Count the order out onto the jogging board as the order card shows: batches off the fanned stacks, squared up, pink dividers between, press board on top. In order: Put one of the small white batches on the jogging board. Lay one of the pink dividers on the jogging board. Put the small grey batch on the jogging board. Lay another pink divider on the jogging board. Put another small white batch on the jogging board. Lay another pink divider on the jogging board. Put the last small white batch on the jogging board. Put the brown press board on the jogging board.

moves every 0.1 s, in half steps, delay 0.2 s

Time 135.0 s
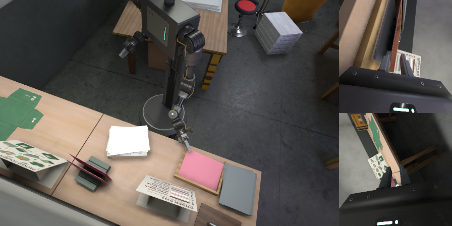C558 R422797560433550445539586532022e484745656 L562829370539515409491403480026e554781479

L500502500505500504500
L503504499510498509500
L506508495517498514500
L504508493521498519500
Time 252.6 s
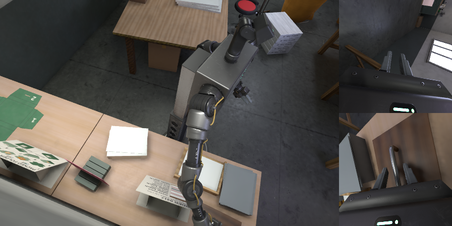C558 R602837256559580509461537416042e544740296 L674796459570550450541414471022e585745540

hold
hold
R500500500500500500460
R500500500500500500460
R500500500500500500464
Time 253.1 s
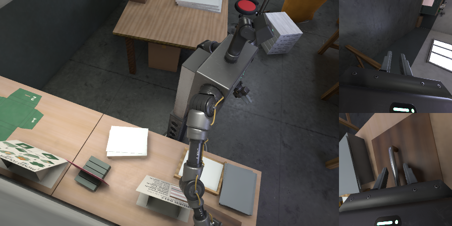C558 R602838256559581509461537416042e545740296 L674796459571550450541413471022e585745540

hold
hold
R500500500
hold
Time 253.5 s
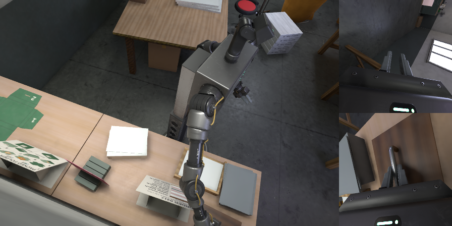C558 R602838256559580509462537415013e545740296 L674796459570550450541413471022e584745540

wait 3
R498500499
hold
hold
R498494499
R500484500
R501466498502500501500
R502446501
R503428505
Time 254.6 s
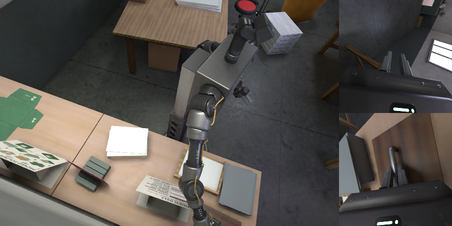C558 R602837256558581509461537416013e542738295 L674796459570550450541414471022e585745540

R505420516499498497500
R514420536501494498500
R522426557501490498500
R532434579501486498500
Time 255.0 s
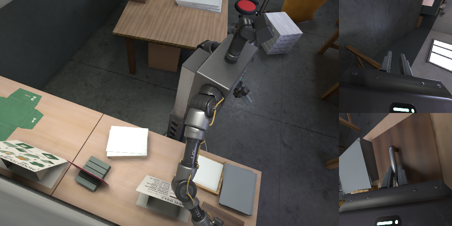C558 R603823257558581509461537416013e529731293 L674796459570550450541414471022e585745540

R536440593501486498500
R538444602501486498500
R535448605501486498500e478492504
R530454608501488498500e484498505
